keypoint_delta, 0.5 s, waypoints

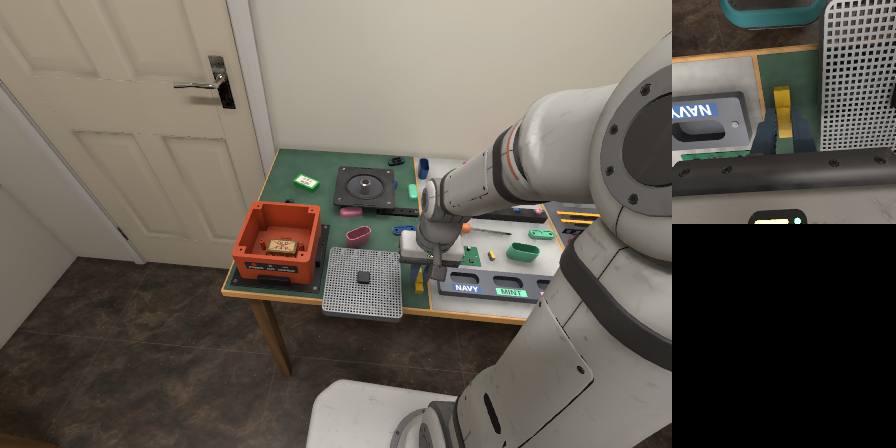R 179 557 351, 0 100 0, -99 0 10, 15. Base. Head 8 48. Camera 579, 0 74 67, 100 0 0

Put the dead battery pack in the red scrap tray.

R500499500517501498483501502 B500500500
